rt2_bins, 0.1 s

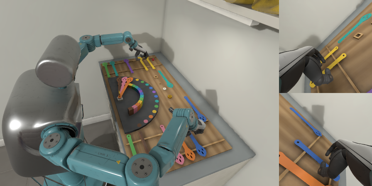R 700 -252 42, 0 0 -100, 100 0 0, 13, tips 18 27 107, 17 67 108, 6 43 74. L 677 463 68, -1 0 -100, -100 0 1, 13, tips 18 -27 106, 17 -67 107, 6 -44 74. Base. Camera 301 -587 719, 24 70 -67, 95 -32 1

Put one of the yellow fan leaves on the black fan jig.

0 128 128 127 128 128 128 222 128 128 128 128 128 128 128 128 128 133 134 122 128 128 128 221 128 128 128 128 128 128 128 128 128 128 128 128
